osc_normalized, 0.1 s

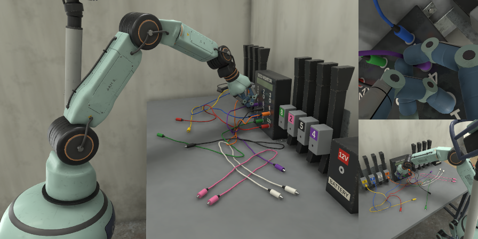R 612 291 100, 58 11 -81, 75 31 58, 28, tips 0 28 102, 14 -15 130, 0 -17 130. Base. Camera 199 -788 447, 9 94 -33, 99 -12 -6

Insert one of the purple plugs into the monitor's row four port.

[-0.038, 0.002, 0.001, 0.000, 0.000, 0.000, 0.67, 0.000, 0.000, 0.000, 0.000, 0.000, 0.000, 0.000, 0.000, 0.000, 0.000, 0.000, 0.000]
